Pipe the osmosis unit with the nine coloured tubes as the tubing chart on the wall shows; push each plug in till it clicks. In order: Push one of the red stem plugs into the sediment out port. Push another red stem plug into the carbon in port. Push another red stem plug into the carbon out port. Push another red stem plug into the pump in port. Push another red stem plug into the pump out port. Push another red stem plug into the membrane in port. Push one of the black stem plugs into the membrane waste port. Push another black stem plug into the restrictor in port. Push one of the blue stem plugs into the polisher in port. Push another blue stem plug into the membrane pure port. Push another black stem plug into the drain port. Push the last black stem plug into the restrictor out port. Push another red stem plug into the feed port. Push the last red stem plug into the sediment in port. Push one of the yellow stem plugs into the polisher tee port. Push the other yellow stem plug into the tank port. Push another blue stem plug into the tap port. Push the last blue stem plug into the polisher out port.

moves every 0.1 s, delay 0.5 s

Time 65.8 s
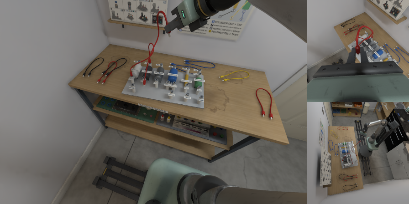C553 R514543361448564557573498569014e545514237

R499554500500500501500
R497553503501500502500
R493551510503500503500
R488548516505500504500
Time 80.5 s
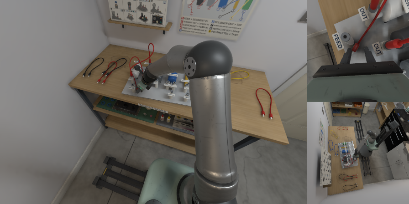C553 R478647386459588523550501586041e532539308

hold
hold
hold
hold
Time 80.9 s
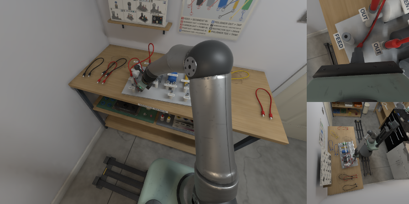C553 R478646386459588523550500587000e532538308

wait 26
R499508503
R503500500
R507491498500501499534
R508483496
R507483495
R505491498
hold
R500500500
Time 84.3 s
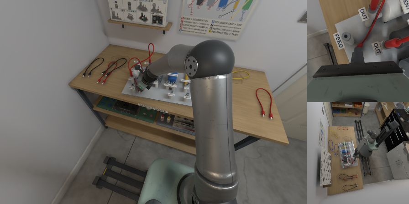C553 R479645385459588524550500586000e533538307

hold
hold
hold
R496505502498499496500
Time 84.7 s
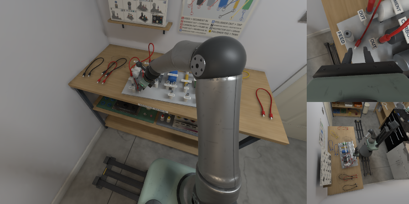C553 R482639384459588524551500586034e534534303

R492509505496498492500
R490513506496498492500
R493515505497499495500
R494515503
R495513502
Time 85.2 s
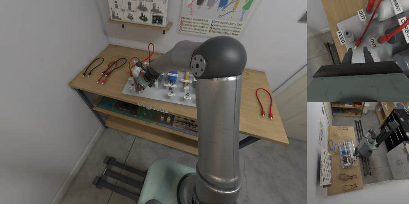C553 R482639384459588524551500586034e534534302

R497507501
hold
hold
R500500500500500500466
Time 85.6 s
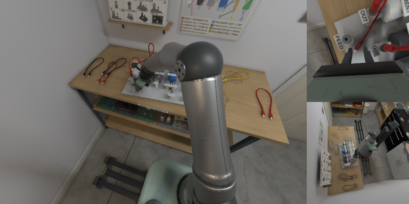C553 R478644386468593518549500587034e526539306

hold
hold
hold
hold
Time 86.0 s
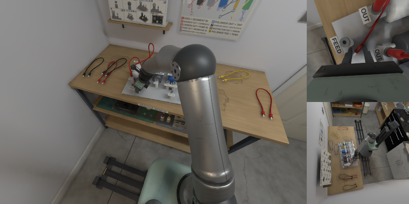C553 R477648386468593518549500587034e525541308

hold
R507496494500500499500
R514491489499501498500
R518491486498502497500
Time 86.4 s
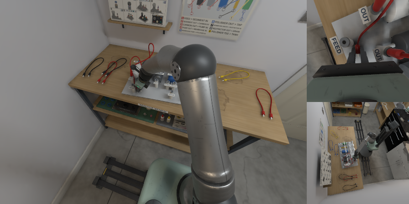C553 R477648386468593518549500587014e525541308

R519496485497502496500
R520499485497502495500
R519503486496503495500
R514508489497502496500
R509511493498501497500
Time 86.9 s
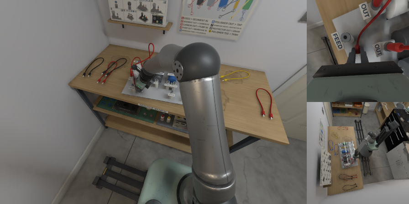C553 R480646384470594518550499587014e526538306

R504508497
R501503499500500499512
hold
R500501500500500500500
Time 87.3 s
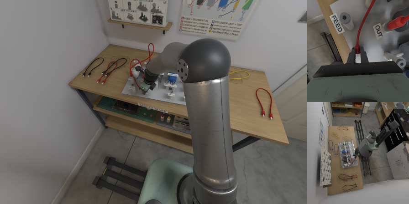C553 R488645378476596515553500585014e527534301

hold
R500500500
hold
hold
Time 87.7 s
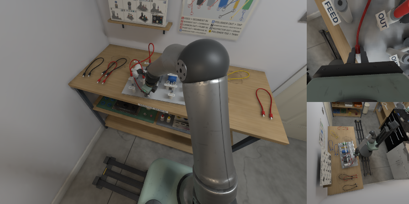C553 R491648376479597513554500584014e526535301

hold
R499499501497504496504
R499498502495508492500
R498498501493509490500
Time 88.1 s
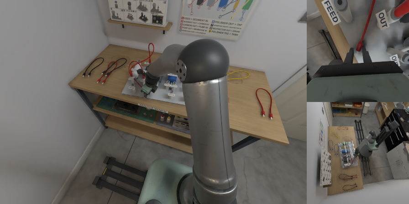C553 R491648376479597513554500584026e526535301

R500498501493508490500
R499499502492508490500
R499499502492508490500
R499500502491507491500
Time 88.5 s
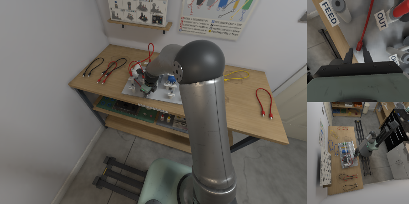C553 R490648376484598511557500582030e524535301

R499499502491507491500
R500499502491507491500
R499499501490506491500
R499500502490506491500
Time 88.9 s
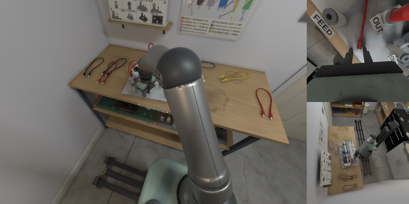C553 R490647377500600501567500574030e515540303

R499500502490505491500
R499500501491504493500
R499500501493504495500
R500500501496502497500
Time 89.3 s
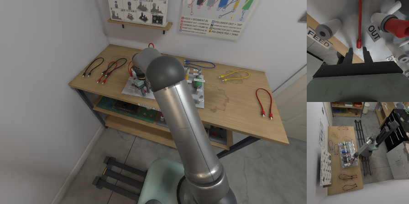C553 R490647377513598486575500566030e509548308

hold
hold
R497500505
R495500510
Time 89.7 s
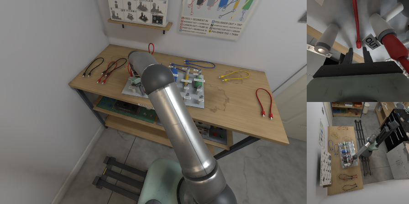C553 R489647378523593472579499561030e505559314

R494501512
R495500511
R497500508
R498500504499500500470
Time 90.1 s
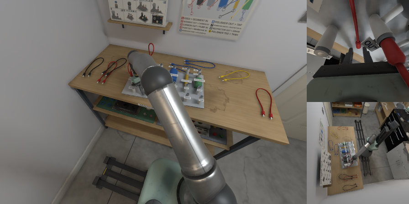C553 R489647379524592469580499560030e504562316

hold
hold
hold
hold
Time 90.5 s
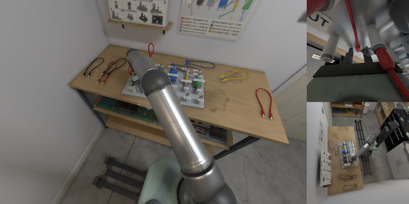C553 R487647383524592470580499559029e504567320

hold
R504492495
R509482488499498499500e500479487
R510467488500498500500
R506455492502499502500
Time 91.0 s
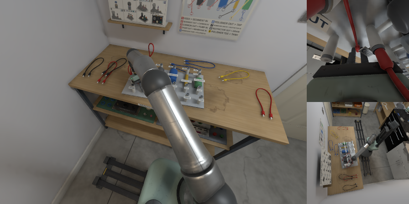C553 R487647383523592470581499559014e504567320

R503448497507497506500
R500445499512495510500
R502447503516493514500
R506452507518493516500
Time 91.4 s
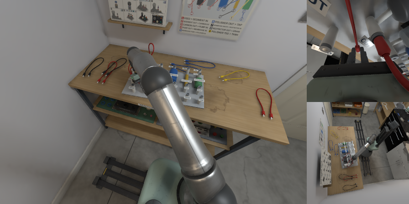C553 R490641380524592470580499560014e504562317

R514461516518493518500
R523470526518492519500
R532482535517493518500
R536490539515494517500e529495503
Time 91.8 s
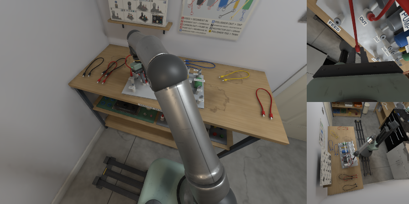C553 R491618379514598484576500565014e510546307

R537497543514494517500
R536501544513494516500
R532503546513494517500
R526506550513493518500
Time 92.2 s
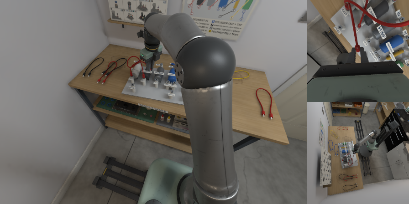C553 R498603387488599511568501573014e524531295

R515510553512491519500
R503514552512490520500
R494519545511490519500
R491523536508492515500
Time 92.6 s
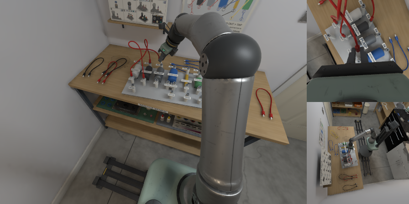C553 R514601406463589527561501579014e537531300

R491527525505494511500
R493528514503496507500
R497524507
R499519503
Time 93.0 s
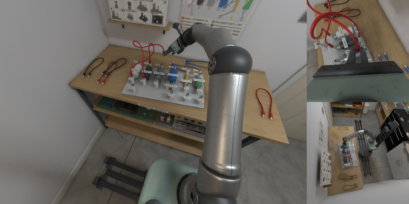C553 R519606428436569534549502587014e552546316

R499511501500500501500
hold
hold
hold
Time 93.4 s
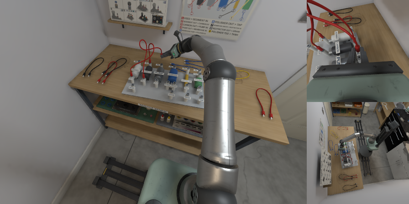C553 R516617437425557533541502591014e558565329

hold
hold
hold
hold
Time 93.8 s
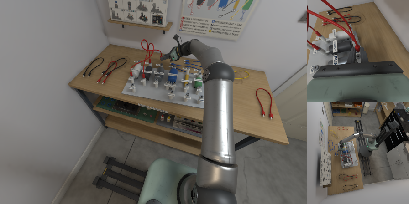C553 R516621438424556533541502591014e558568330

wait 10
R501502499
R502504498501500501500
R502505498
R502505498
R502505498501500501500
R503505498
R502505499
R500505499
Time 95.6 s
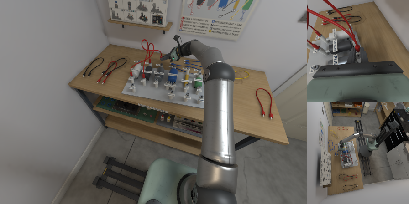C553 R516622437424556533541502591014e559568330

R500506500e497501501
R500506500
R499505500
R501505500
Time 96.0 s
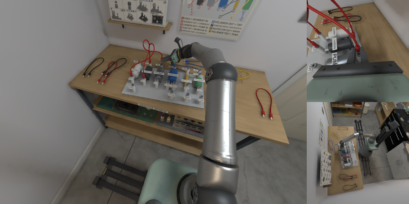C553 R517624437423554534541501591014e561568329

R501505500
R500506500
R500507500
R500508500
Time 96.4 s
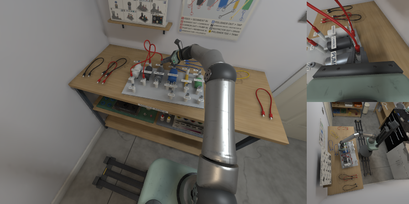C553 R517627436423554534541501591014e560568330

R500508500
R500509500
R500511500
R500512500
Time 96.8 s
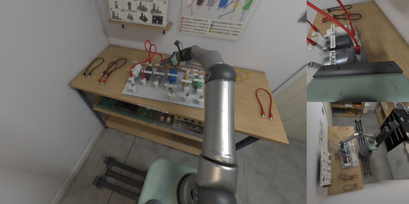C553 R517628437423554534541501591014e560569330

R500513500
hold
R500508499
R500506499
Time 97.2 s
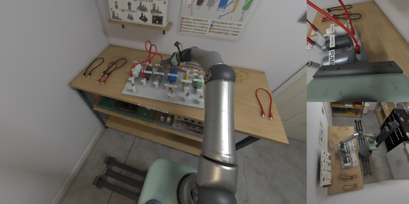C553 R517629437423553535541500591014e561570331

R500504499
R500502500
R500500500
hold
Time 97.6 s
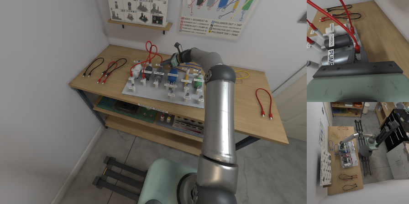C553 R517631437422553535541500591014e561571331

hold
R500500499500500500513
hold
hold
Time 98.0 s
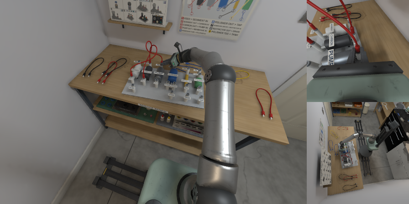C553 R517631437423554534541501591014e561570331

hold
R503497499500500500514
R512490495
R523481490
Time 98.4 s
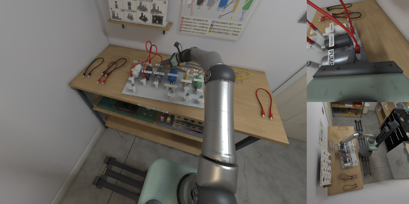C553 R517631436423554534541501591022e561570330

R533472485
R536466483500500499500
R532461481499502497500
R529462478497504495500
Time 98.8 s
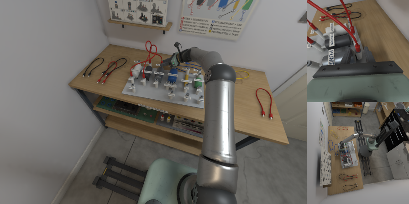C553 R517630436423554534541501591041e561570330

R534475469496507493500e499461468
R542490462495509492500e499461464
R544496459495509492500e500465464
R545498459495509492500
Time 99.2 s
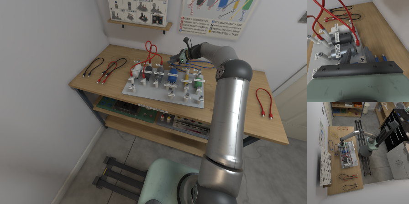C553 R530619430424554535541500591041e567560324

R545500459495509492500
R546501458494509493500
R546502459494509493500
R545502460493508493500
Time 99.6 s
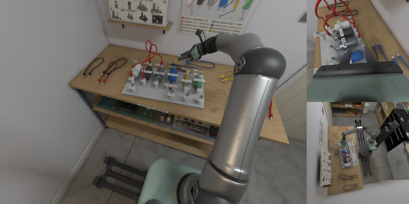C553 R546607417433563539551501586041e568543310

R546503461492508492500
R547504462492509492500
R548504463491509492500
R550506465490509491500
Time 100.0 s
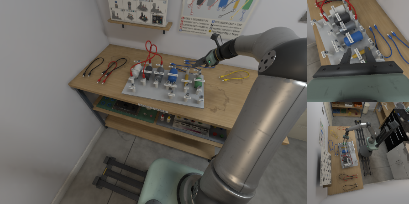C553 R566607399446573543563500578041e568531295

R550508467488509491500
R551509469487509491500
R553510471485509490500e503505510
R554512474484509489500
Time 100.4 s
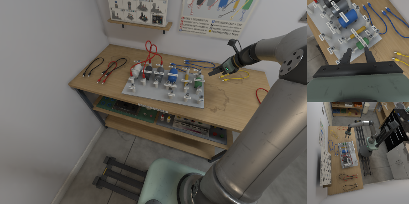C553 R586608382461583541572500569041e567525285

R554515478482509489500
R556517481480509489500
R556519486478509488500
R556521489476509488500
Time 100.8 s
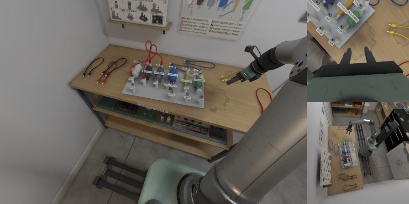C553 R608611367477593530581501558041e569524283

R556523490475509489500
R554525490475508490500
R549525489478507492500
R542525489481506493500
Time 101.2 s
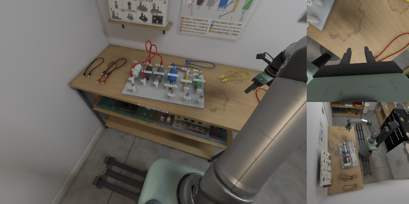C553 R632617356495600506589501546041e573531292

R534524488485505495500
R524523489489503497500
R516519489493502498500
R508515492
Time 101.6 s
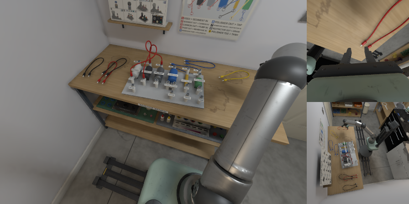C553 R657626351510595470594501533041e584551310

R504508496499500499500
R501502499
hold
hold
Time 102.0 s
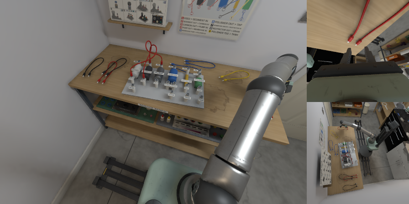C553 R672636345513584448597501525041e596574318

R500507495
R501514490
R502517488e495497501
R502517489501500500500e496498502
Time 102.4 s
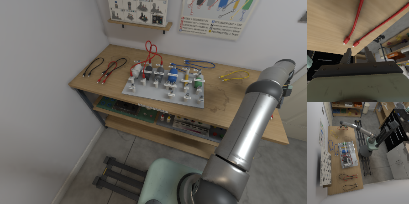C553 R674640343514582445597500524041e598577318

R501514491
R502510493
R501505496
R500502499
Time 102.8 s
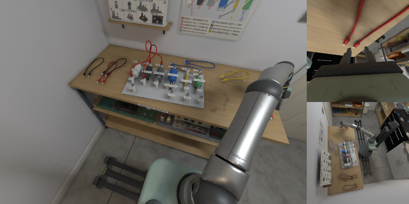C553 R675643341514583445597500525041e597576318

hold
R500500500500499500460
R500500500
hold
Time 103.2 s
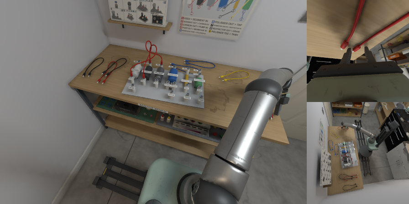C553 R675649337514583446597500525041e596576318

hold
hold
hold
hold
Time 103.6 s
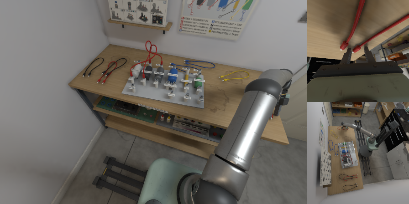C553 R675650337514583446597500525027e596575318

R500489502
R499474505
R496458504501500500500
R493451501503500501500
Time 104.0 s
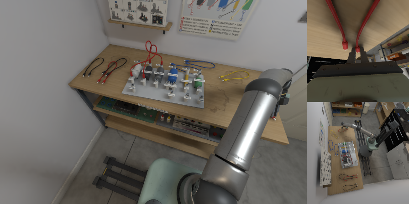C553 R675649337514583446597500525014e596575318

R487447496506499502500
R482447491508499503500
R478447489510499503500
R477448488511499504500
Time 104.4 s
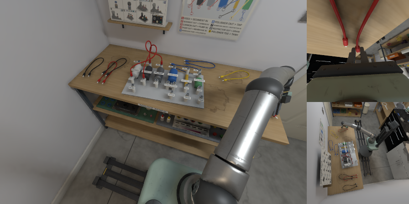C553 R675644338514583446597500525014e596573318

R476449487511498504500
R476449486512498504500
R474450486512497504500
R473451486512496505500
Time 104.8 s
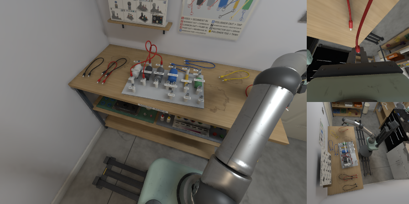C553 R670621336513588453596500527014e590556311

R468453488512495505500
R465455489512493505500
R460457489511490505500
R457460490511489506500
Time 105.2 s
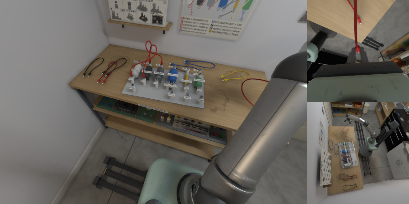C553 R659599331509595470596500529014e580536296

R454463491511487507500
R452467492510485507500
R450470494509484507500
R448472494509483508500
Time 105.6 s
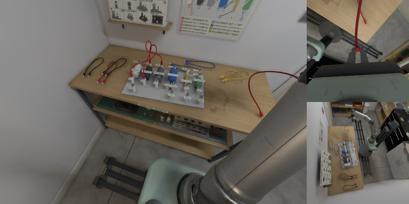C553 R646578325505599489593500537014e570523279

R447475495508482509500
R445477496507481509500
R445479498507481509500
R444481499506481509500
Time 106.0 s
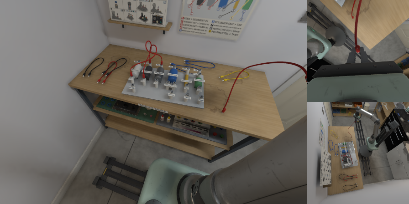C553 R625561321496600505583500555014e559516261

R443483502505483509500
R443485506504485509500
R443486510504488510500
R444487515504492510500
